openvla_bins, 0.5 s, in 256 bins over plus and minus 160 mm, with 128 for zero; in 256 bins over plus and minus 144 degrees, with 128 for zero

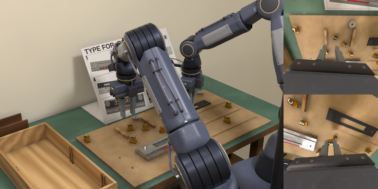R 177 37 1564, 2 90 44, 44 -40 80, 15. L -49 62 1501, 2 90 43, 84 -25 48, 28. Base. Camera 803, -2 -90 -43

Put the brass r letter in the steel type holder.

88 169 51 127 85 107 17 128 128 128 128 128 128 66 128 128 128
